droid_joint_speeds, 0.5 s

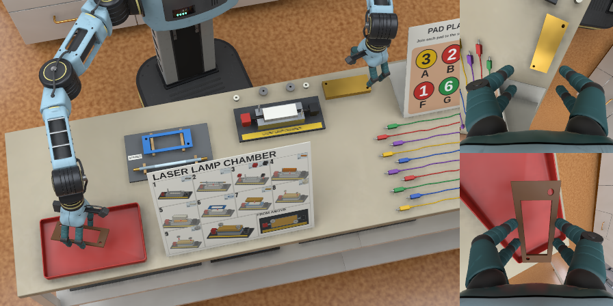R joints 94 51 -85 46 -101 80 -155, 625 -523 893, 28 -16 -95, 82 -48 32, 54, tips 19 -35 131, 19 35 131, -19 35 131, -19 -35 131. L joints 102 69 -86 92 -85 105 -150, 475 389 936, 0 0 -100, -99 -11 0, 68, tips 18 42 131, 19 -42 131, -19 -42 131, -19 42 131. Torso joints 562. Base. Camera 1239 -310 2625, -36 13 -92, 36 93 -1

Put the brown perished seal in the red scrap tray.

[-0.17, -0.01, -0.01, -0.02, 0.02, -0.17, 0.04, 0.65, 0.000, 0.000, 0.000, 0.000, 0.000, 0.000, 0.000, 0.000, 0.000, 0.000, 0.000, 0.000, 0.00, 0.00, 0.00, 0.00, 0.00, 0.00, 0.00, 0.39, 0.000, 0.000, 0.000, 0.000, 0.000, 0.000, 0.000, 0.000, 0.000, 0.000, 0.000, 0.000, 0.000, 0.000, 0.000, 0.000]
